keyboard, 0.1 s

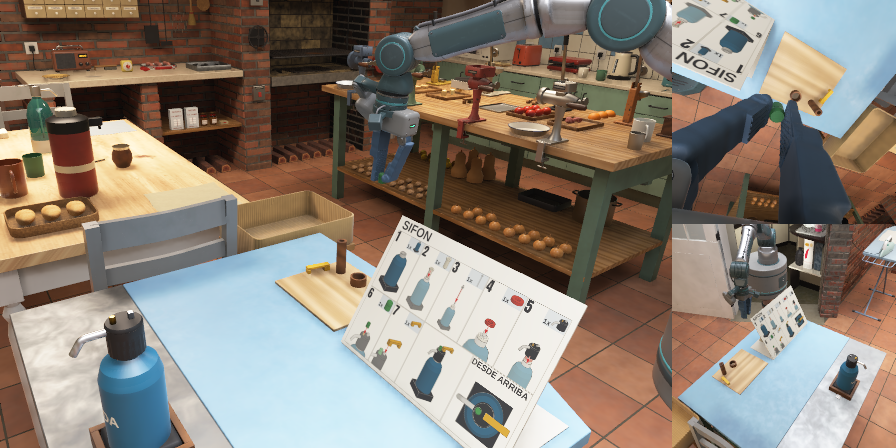R 102 355 1082, -8 99 7, -71 -11 69, 15. Base. Camera 1496, 1 40 92, 100 -3 0

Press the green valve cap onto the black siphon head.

> x6 B 13 25 -0.4
